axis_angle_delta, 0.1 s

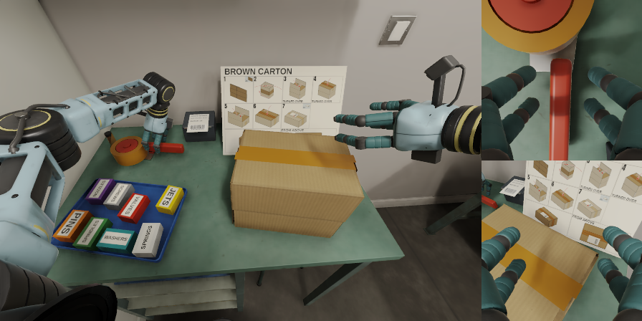R 506 -93 294, 63 62 -47, 70 -71 0, 77, tips 18 -47 131, 19 47 131, -19 46 131, -19 -47 131. L 551 487 49, -9 33 -94, 97 25 0, 48, tips 18 32 131, 19 -32 131, -19 -32 131, -19 32 131. Base. Head 18 46. Camera 131 26 514, 66 22 -72, 31 -95 0

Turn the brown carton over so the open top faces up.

right position: 0.0 0.0 0.0; gripper: 7.8; thumb: 0.0 0.0 0.0; index: 0.0 0.0 0.1; middle: 0.0 0.0 0.0; ring: 0.0 0.0 0.0
left position: 0.4 -1.7 6.5; gripper: 4.9; thumb: 0.0 0.0 0.0; index: 0.0 0.0 0.0; middle: 0.0 0.0 0.0; ring: 0.0 0.0 0.0
base: 0.0 0.0 0.0
